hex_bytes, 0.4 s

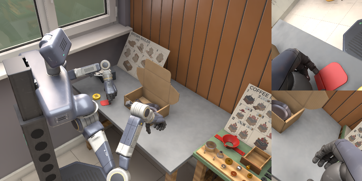R 95 994 967, 0 100 0, 70 0 71, 35, tips 15 22 124, 21 71 126, 4 72 126, -13 72 122, -27 75 109. L -172 1158 1390, -1 100 0, -31 0 95, 22, tips 15 -20 124, 14 -71 126, 7 -43 69, -10 -40 61, -21 -39 55. Base. Camera 1175, 0 61 79, 100 -1 0

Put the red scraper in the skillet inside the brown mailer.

800800800800800800A448008008008008008008008008008008008008008008008058016838038027E2EC48008008008008008008017FF7D58017FB7E27F97F97E7800800800
